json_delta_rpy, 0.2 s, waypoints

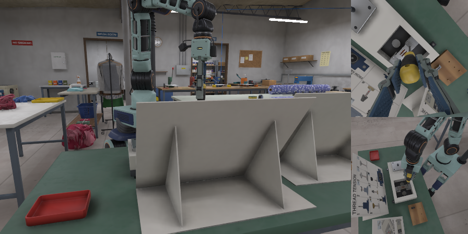R 451 -40 251, 0 -1 -100, -48 88 -1, 31. Base. Camera 960 -654 318, -71 68 -20, 69 72 0

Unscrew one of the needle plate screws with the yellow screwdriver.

{"arm": {"position": {"x": -1.1, "y": 0.0, "z": -5.9}, "rotation": {"roll": 0.3, "pitch": 0.0, "yaw": 1.4}, "grip": 0.00}, "base": {"forward": -0.1, "left": 0.0, "turn_left": 0.0}}
